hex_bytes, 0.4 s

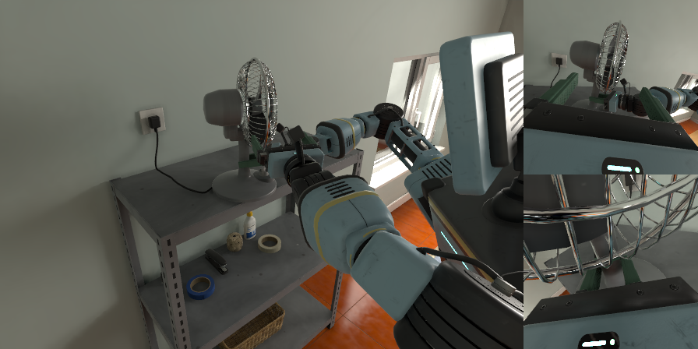R -54 407 890, -97 22 9, 9 -1 100, 34. L 44 251 676, -27 -14 95, 96 0 27, 110. Camera 995, 0 45 89, 100 -1 0

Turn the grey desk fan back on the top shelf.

8858DA8535FE803866FFF800800800800800800000
